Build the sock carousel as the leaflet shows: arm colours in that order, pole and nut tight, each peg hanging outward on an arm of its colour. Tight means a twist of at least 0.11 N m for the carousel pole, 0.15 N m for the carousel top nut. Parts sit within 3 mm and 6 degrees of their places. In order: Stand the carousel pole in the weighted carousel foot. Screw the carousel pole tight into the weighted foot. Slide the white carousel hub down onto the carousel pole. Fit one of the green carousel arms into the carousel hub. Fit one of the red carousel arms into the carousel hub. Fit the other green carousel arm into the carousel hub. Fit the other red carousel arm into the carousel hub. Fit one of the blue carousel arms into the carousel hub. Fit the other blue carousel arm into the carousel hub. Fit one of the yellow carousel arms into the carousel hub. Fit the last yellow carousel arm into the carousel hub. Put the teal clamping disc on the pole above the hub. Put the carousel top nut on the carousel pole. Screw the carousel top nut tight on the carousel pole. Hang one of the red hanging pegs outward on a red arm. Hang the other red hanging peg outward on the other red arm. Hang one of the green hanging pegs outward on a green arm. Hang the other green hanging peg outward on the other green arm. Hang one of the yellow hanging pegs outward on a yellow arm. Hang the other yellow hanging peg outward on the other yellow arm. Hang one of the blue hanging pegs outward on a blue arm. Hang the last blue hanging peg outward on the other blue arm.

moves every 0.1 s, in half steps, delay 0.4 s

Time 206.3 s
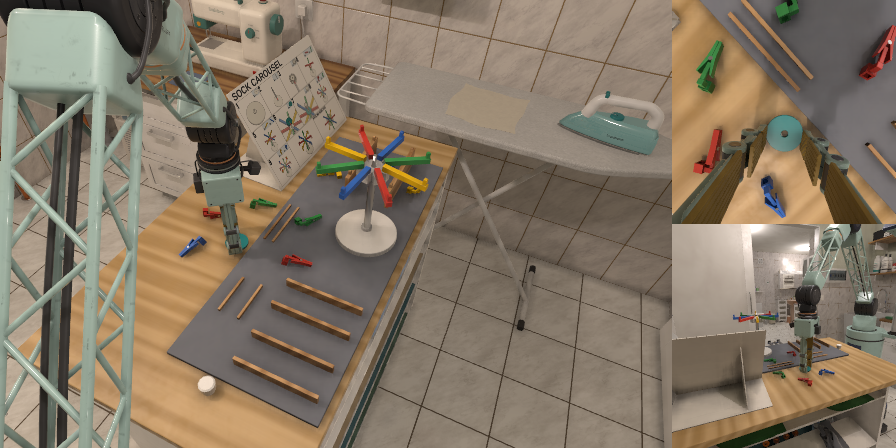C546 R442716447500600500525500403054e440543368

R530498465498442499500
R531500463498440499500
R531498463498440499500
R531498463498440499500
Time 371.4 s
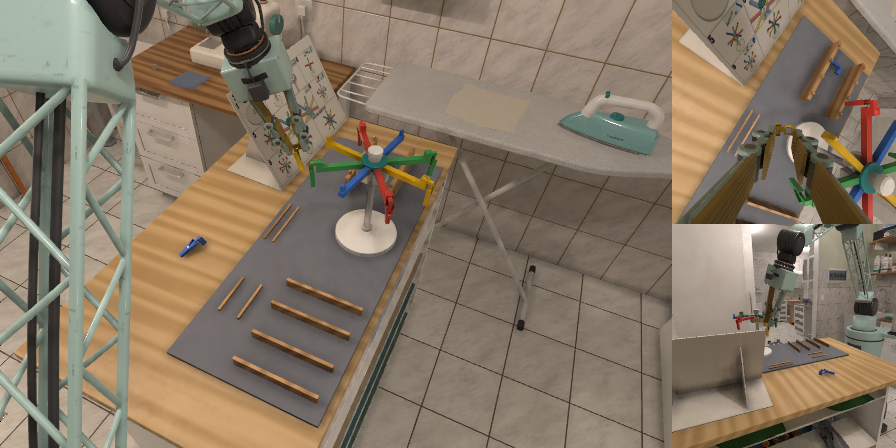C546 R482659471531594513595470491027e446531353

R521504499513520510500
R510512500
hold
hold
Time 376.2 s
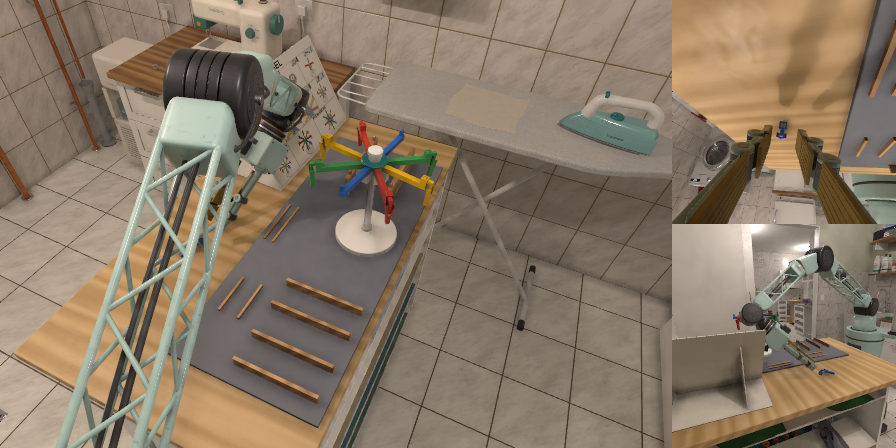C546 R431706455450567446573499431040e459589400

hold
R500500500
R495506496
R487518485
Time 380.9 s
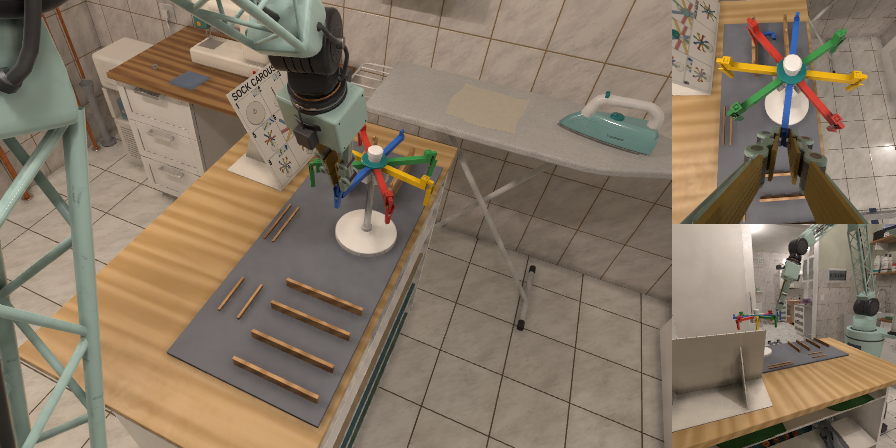C546 R506649427518594529581502442014e456508308

R500508500
R498510499500498500500
R498510499
R500510500
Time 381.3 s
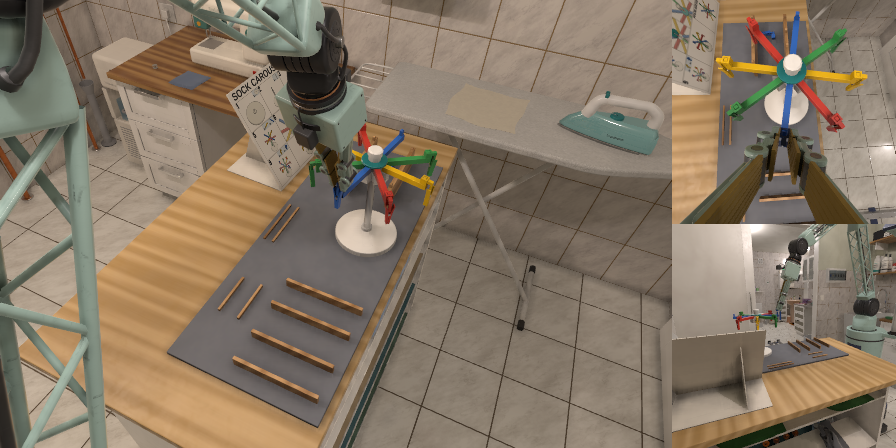C546 R506649427518594529581502442014e456508308

R502508501
R500508500
R500510500
R500510500
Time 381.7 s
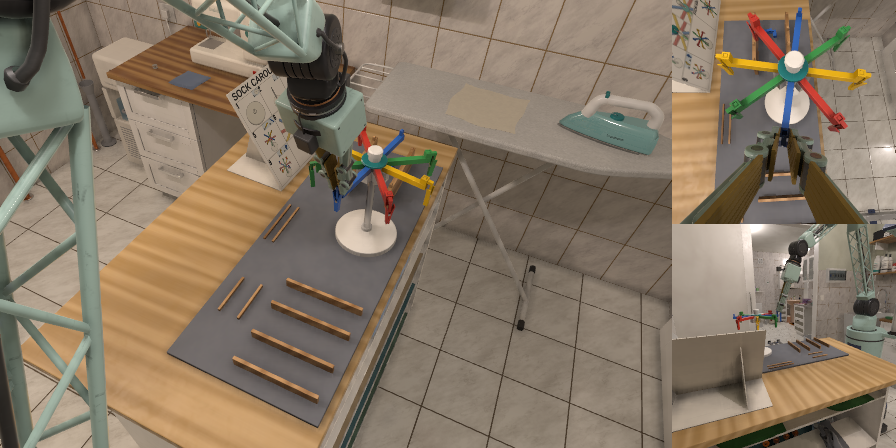C546 R506651427518594529582502443014e457508309

R501510498
R500508497
R500506500
hold
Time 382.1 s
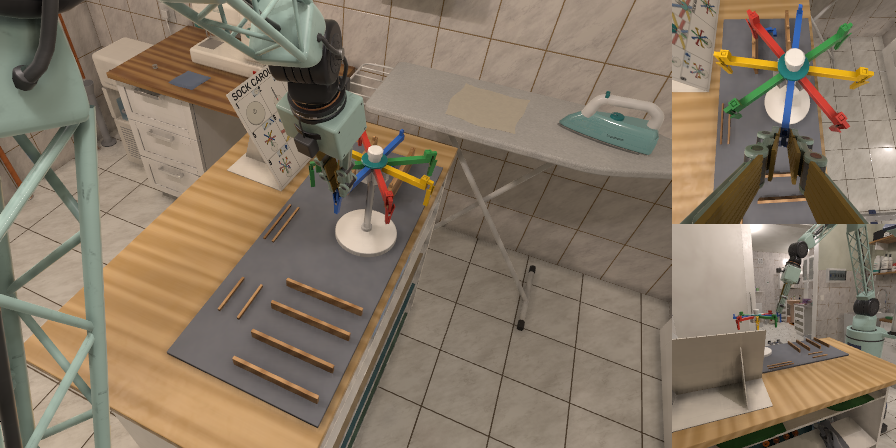C546 R506653427518594529582502443014e457509310

hold
R500502500500500500514
R500502500500500500513
hold
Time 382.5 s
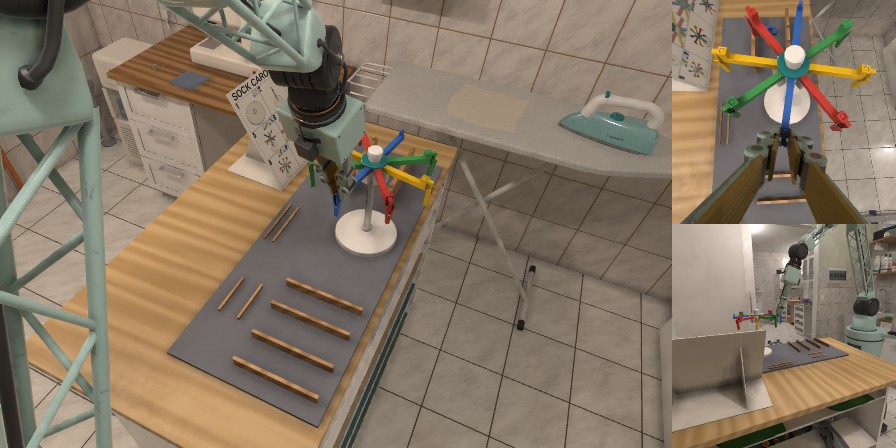C546 R506654427518594529582502443014e457509311

hold
hold
hold
hold
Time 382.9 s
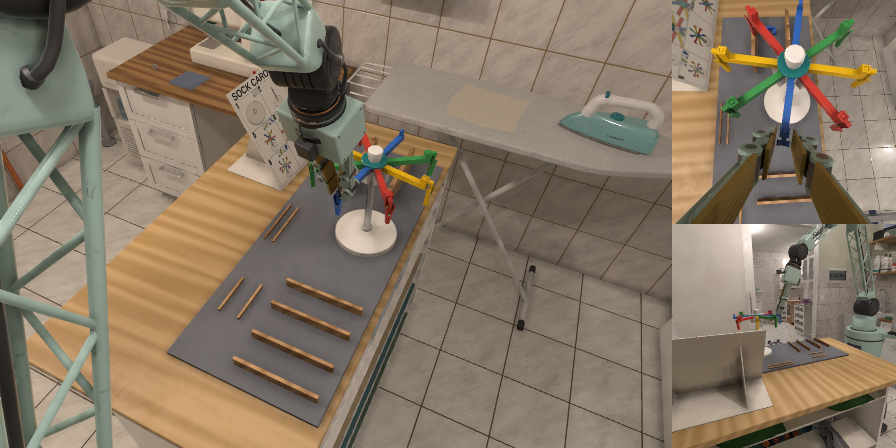C546 R506655427518594529582502443026e457509311

hold
R501464506501496498516
R506432515501490496500
R521434542499482494500
R542460580497476490500
R559478606496472489500
R566480614497468488500
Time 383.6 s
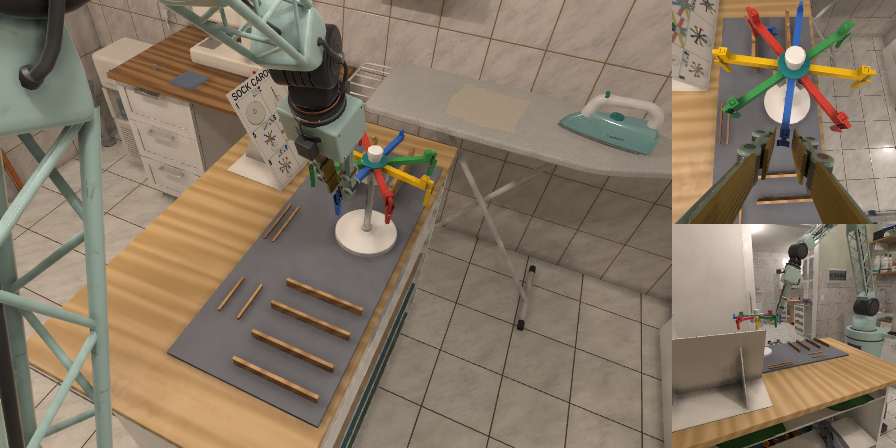C546 R506652428518594530583502444027e457508310

R572490619495466486500
R571498618494464485500
R567510613493462487500
R566522607491462488500
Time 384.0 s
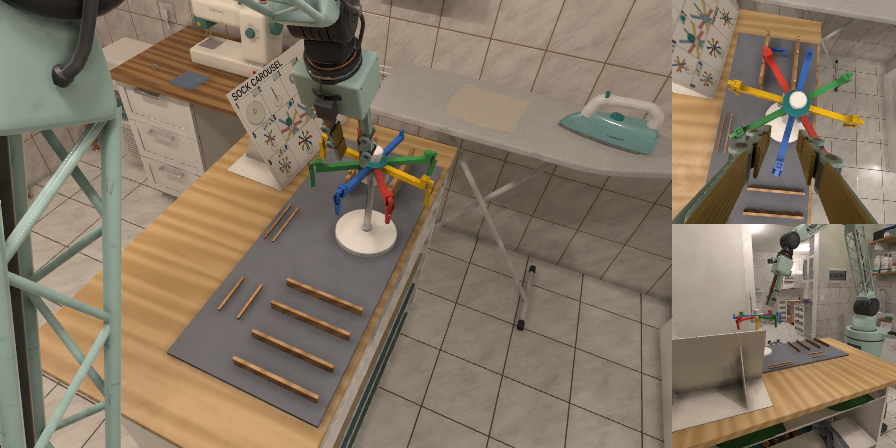C546 R512642439518594530590497456043e461512317

R558536598491462488500
R549548591491460488500
R540554582492460491500
R534566577492460491500
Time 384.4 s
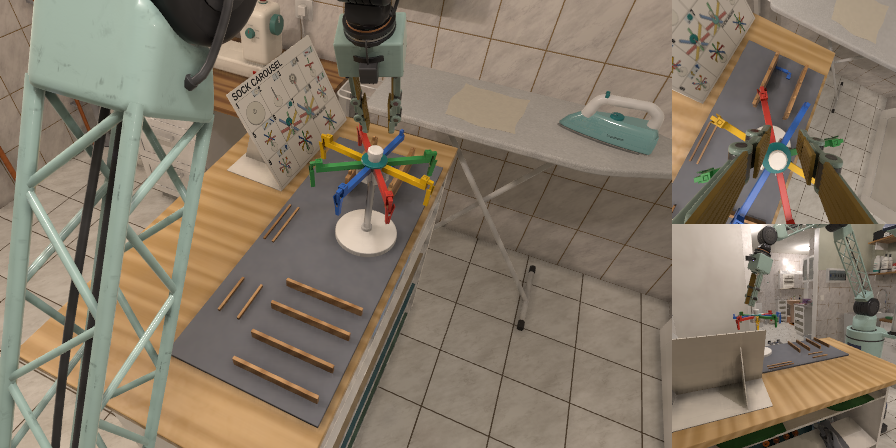C546 R527639464517594528598487482043e471525339

R528576572491458493500
R520582569491456493500
R517590566492456494500
R512594563492456494500
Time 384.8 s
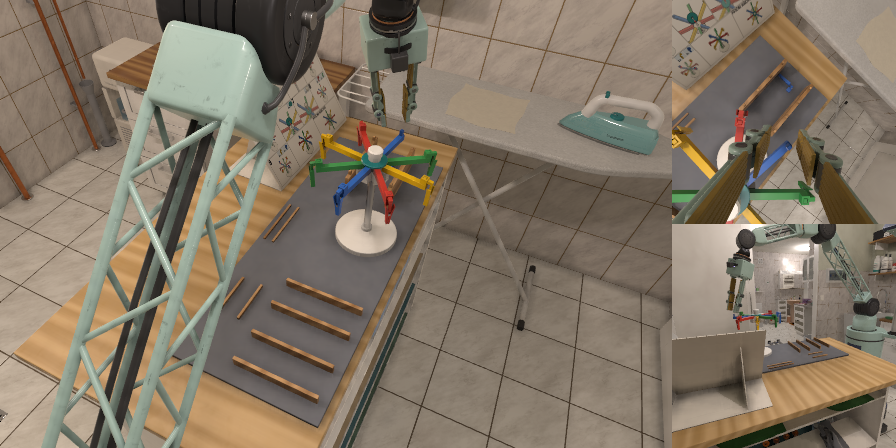C546 R538647485515596523597482513043e482545361

R510596559494454495500
R510598556497454498500
R515596552498454499500
R519596550502452501500
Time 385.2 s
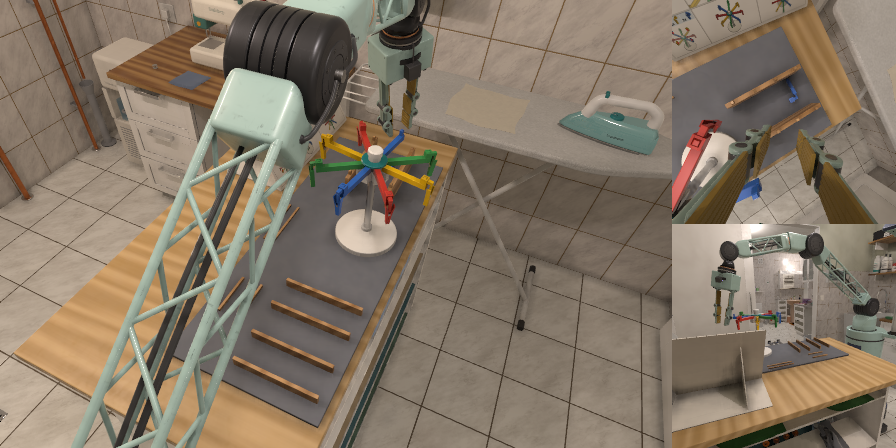C546 R543665501511598517585482549043e489568379

R520594546504458501500
R519584535504470501500
R512566524504482501500
R506536512504492501500
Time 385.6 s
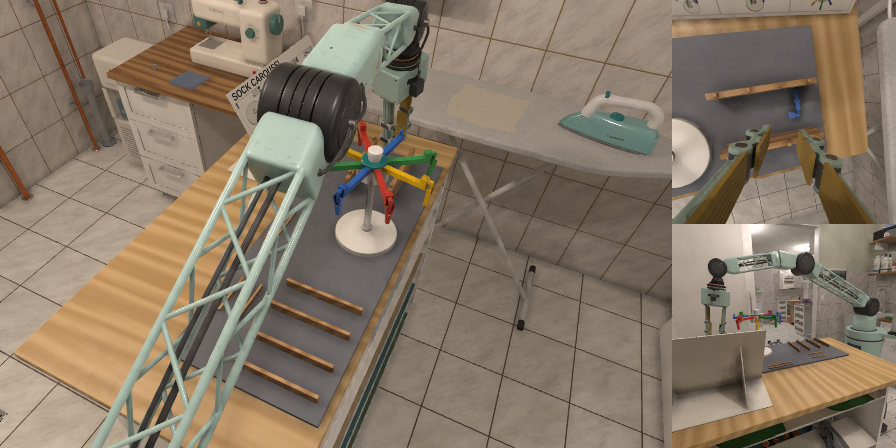C546 R546685513507599514563484576043e494594392

R502506504
hold
hold
hold
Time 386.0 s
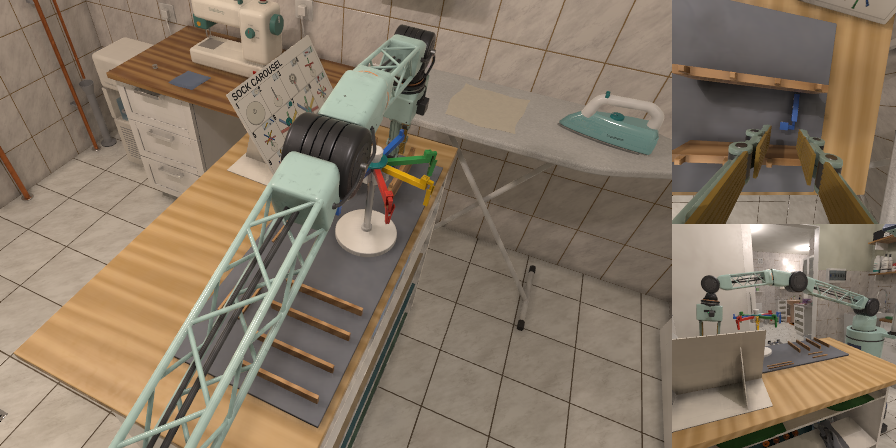C546 R549703521502599516543485589043e500616399

hold
hold
hold
R501520506
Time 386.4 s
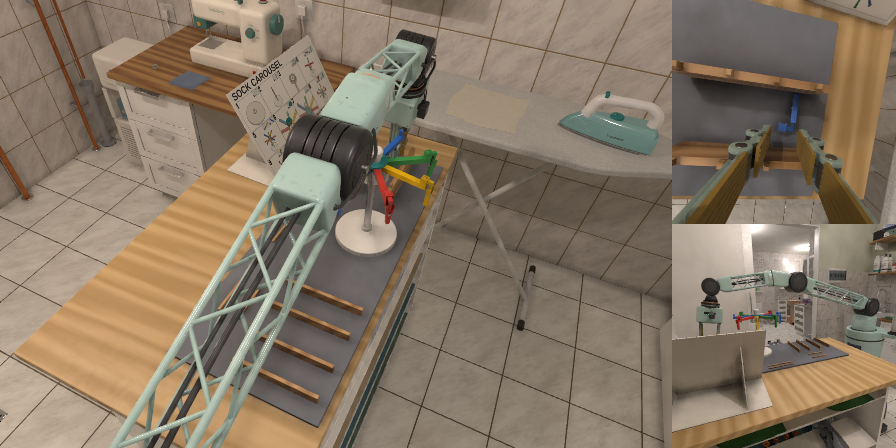C546 R549704521502599517542484589043e500615399

R500538510
R500546510
R501534506
R501518506
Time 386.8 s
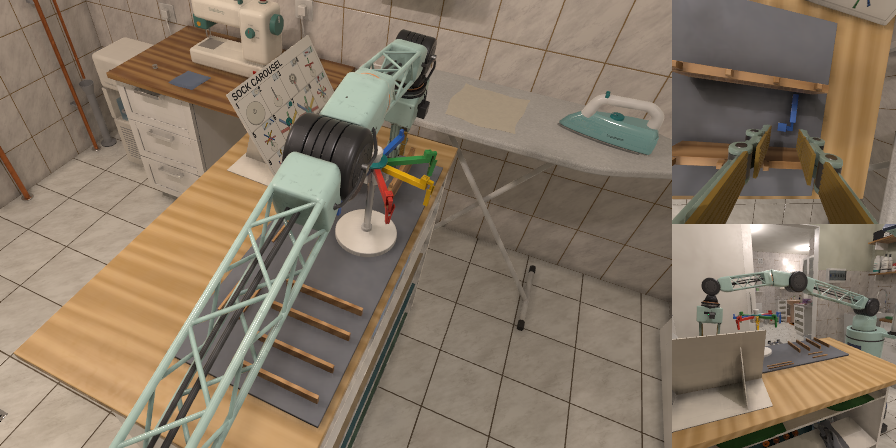C546 R549704521502598517542483589043e500615398

hold
hold
hold
hold
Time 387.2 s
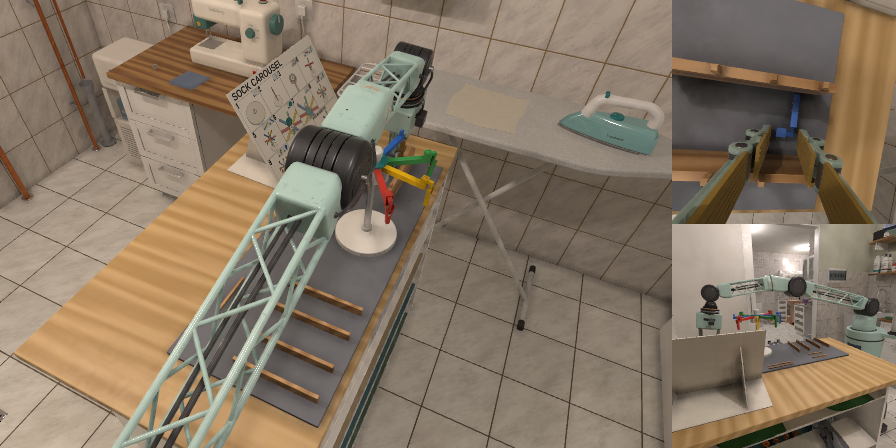C546 R549711523502599517542484589043e500622400

hold
R500500500501500498460
R500500500501500498460
R500498500500500500460
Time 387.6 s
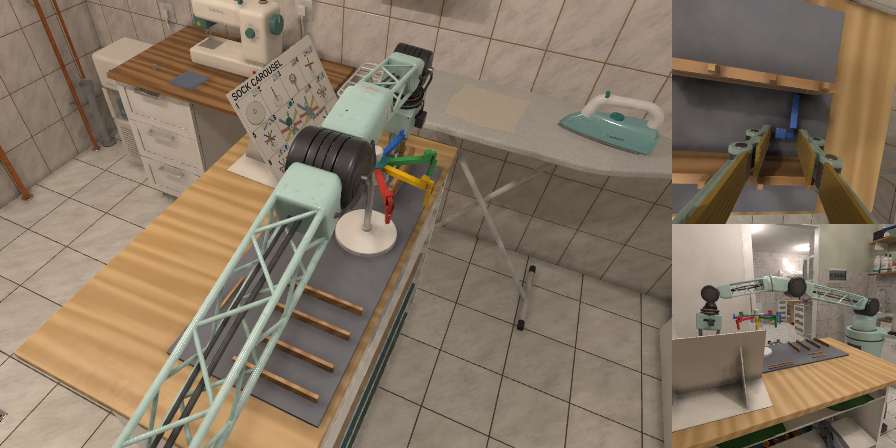C546 R549712523502598517542484589043e500622400

R500500500500500500460
R500502500500500500470
hold
hold
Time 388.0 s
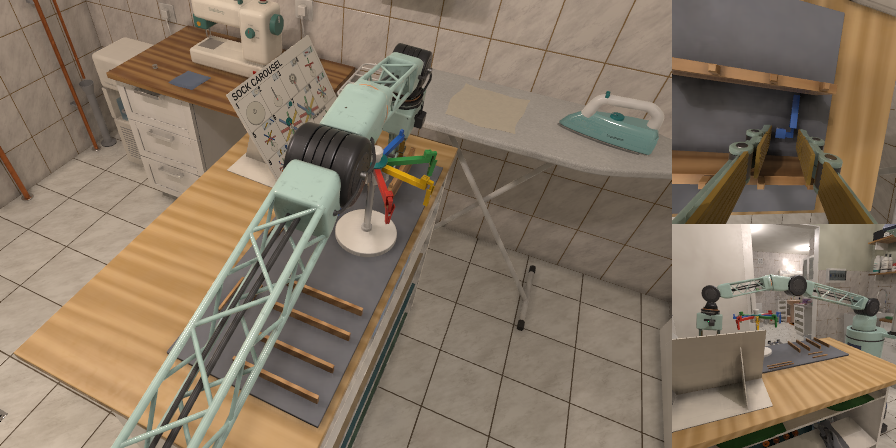C546 R549712523503598518542483589037e500620400

hold
hold
R501484498
R499462494
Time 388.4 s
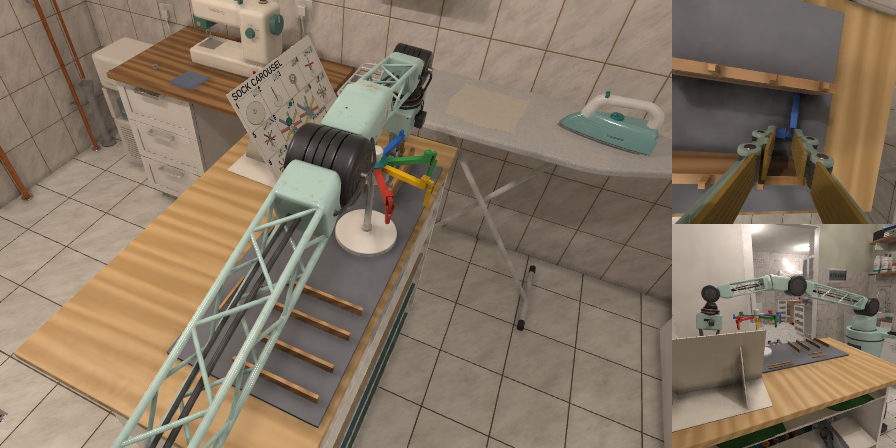C546 R549712523503598518542483589027e500620400

R499424489
R498396483
R497376478
R494374478
R486392479496506502500
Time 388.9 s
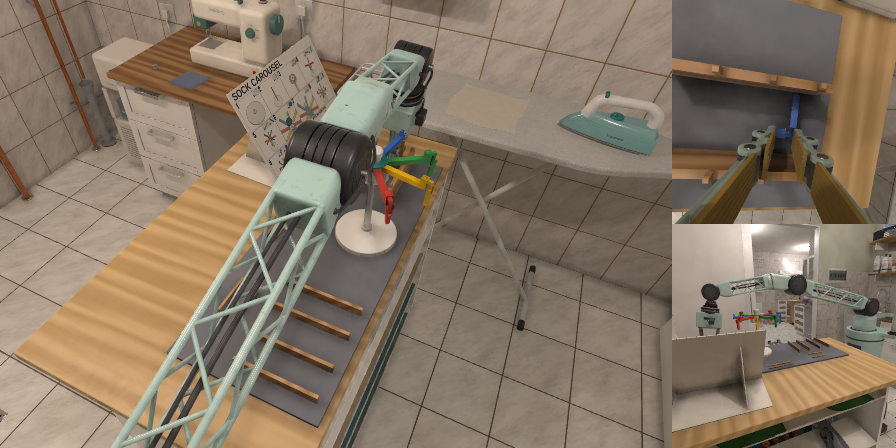C546 R549708523503598518542483589027e500618399

R474412478495514504500
R449432471494526505500
R425444462492538507500
R408446459491546505500
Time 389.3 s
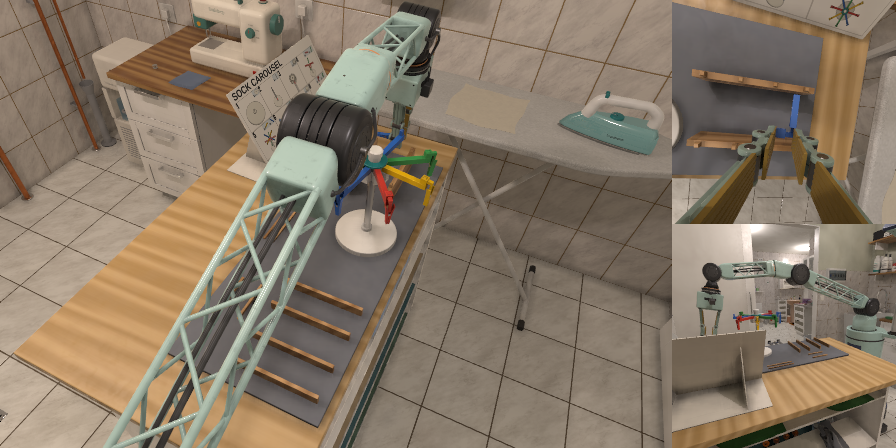C546 R549683519503598519542482589027e498603395

R402450457491550505500
R393452452492554504500
R384456448494558505500
R378466446494562505500
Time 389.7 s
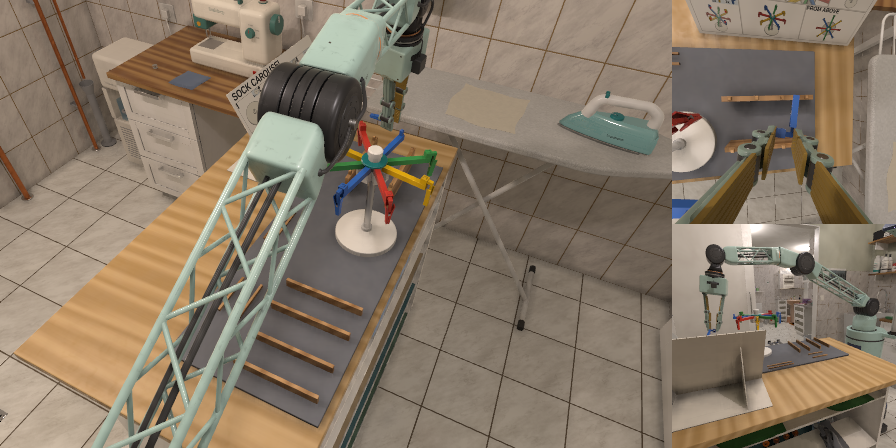C546 R539667513503599516559486579027e492587390

R375478446492562504500
R375494446493560502500
R375508446493560502500
R376522447493558502500
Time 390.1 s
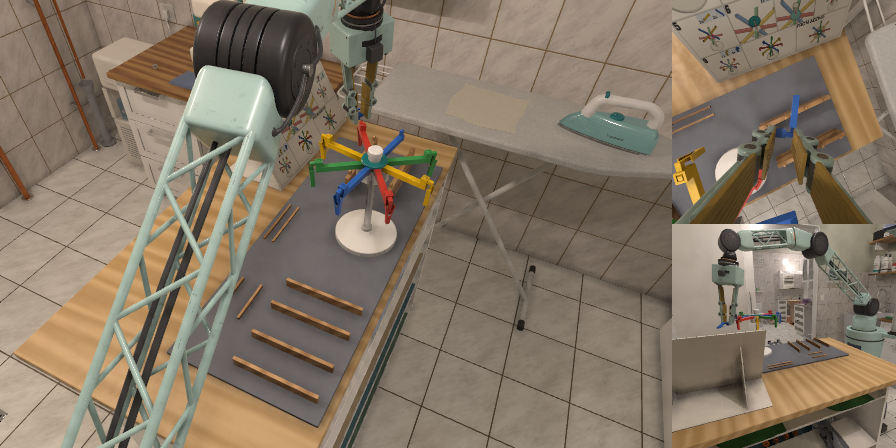C546 R516657502506599511587490549027e476564381

R378538449493558499500
R382552449493556499500
R384558451494552498500
R390566453495550496500
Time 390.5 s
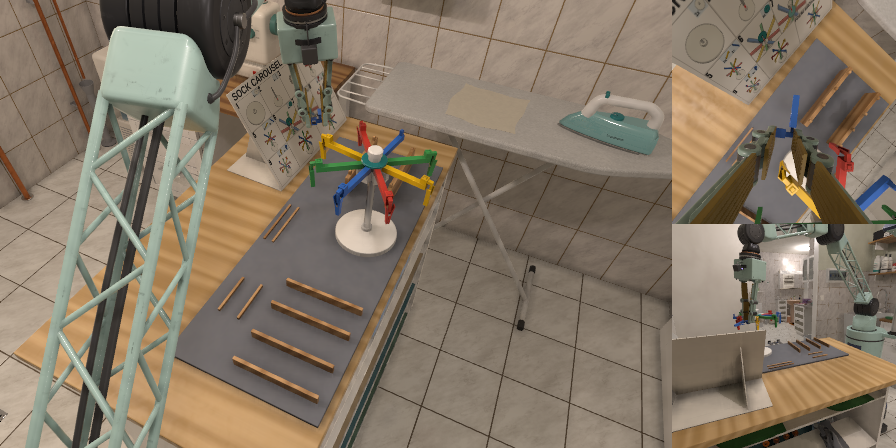C546 R488655490509599506599491504027e459548371

R394568454495546496500
R411568461495540496500
R430568469497530498500
R458580483498518499500
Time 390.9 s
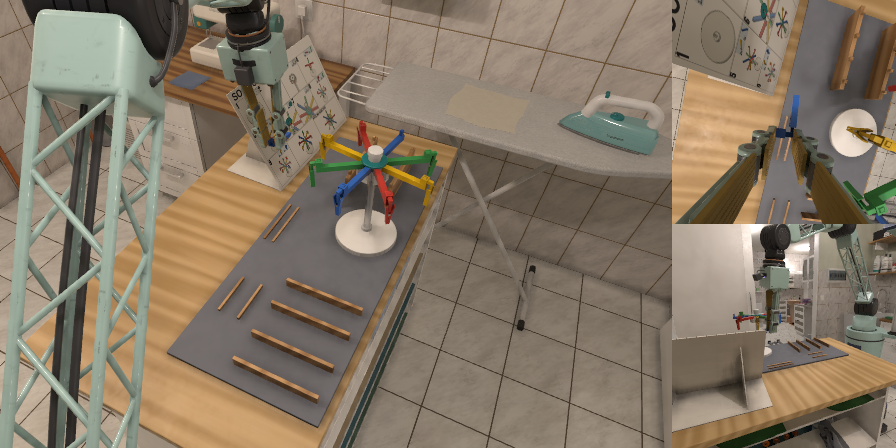C546 R463665479512599499592488463027e445543368

R482598491499508502500
R496612499
R500614500
R500594500
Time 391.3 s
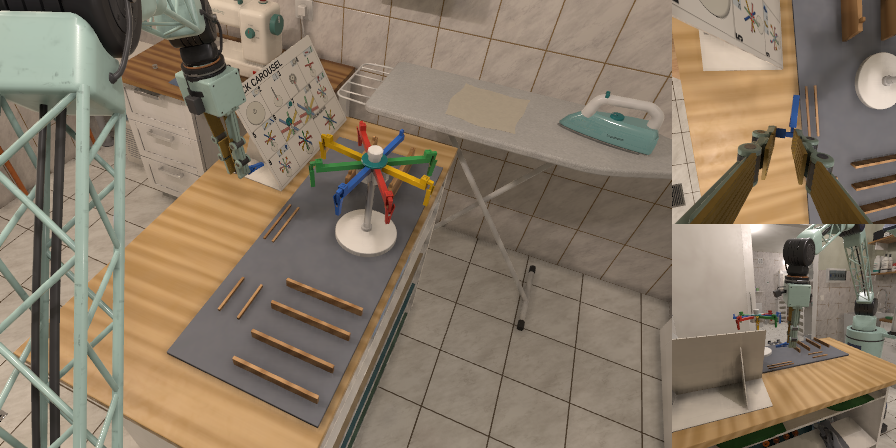C546 R444678471516598494578483439027e433545370

R500564500
R501530498
hold
R500500500
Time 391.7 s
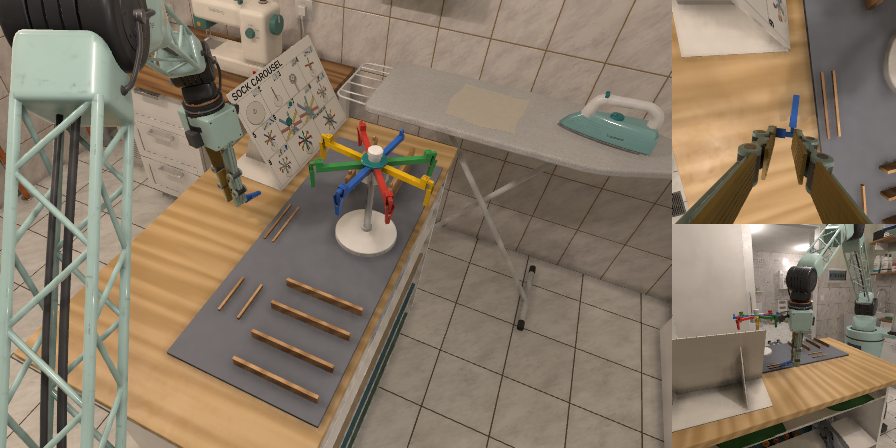C546 R441700469516598491574482435027e432555379

hold
hold
hold
R500500500
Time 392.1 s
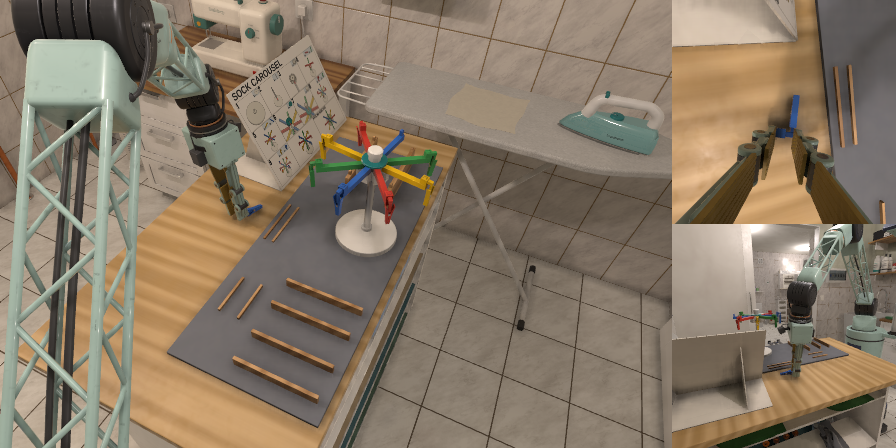C546 R441713469516598492574483435027e432558382

R500504500501500498500
R500510500502500497500
R500512500502500494500
R500510500502500494500
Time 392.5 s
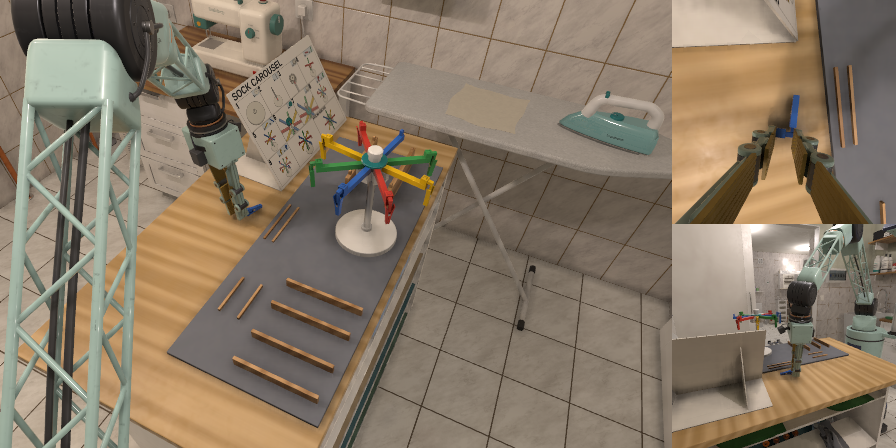C546 R441713469516598492574483435027e432558382

hold
hold
hold
hold
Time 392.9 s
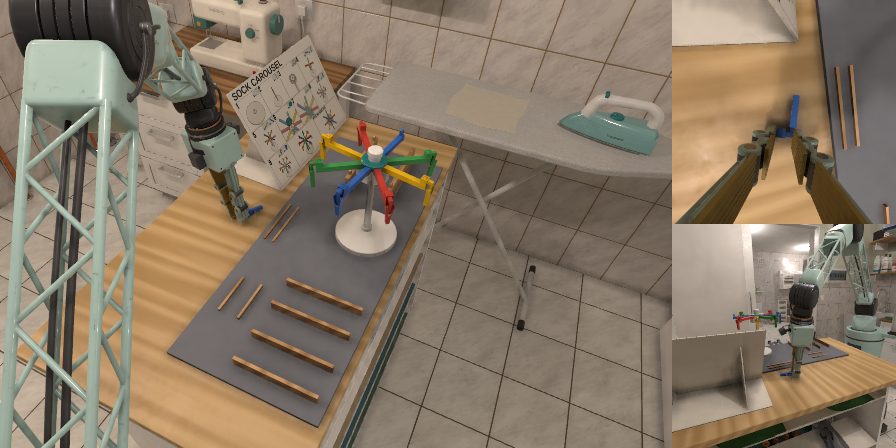C546 R441714469518598493574482435027e431558382

hold
R498502499
hold
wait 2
R500502500500500500515
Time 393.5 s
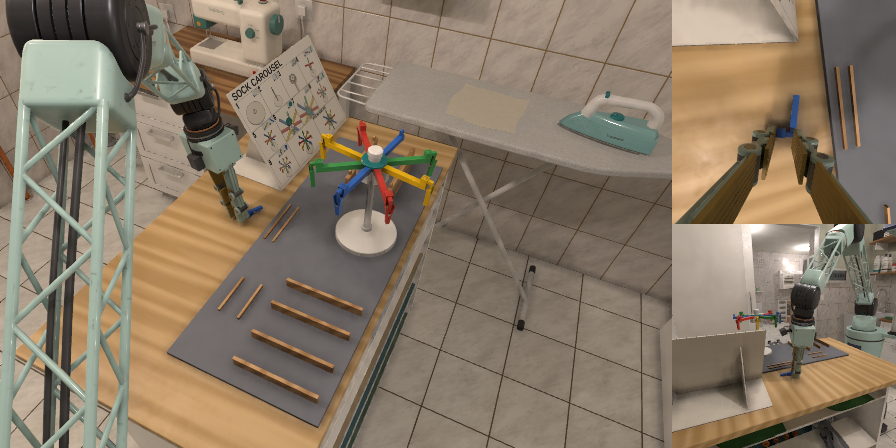C546 R440715469519598494573482435027e430559382

R501504498500500500513
hold
R500502500
hold
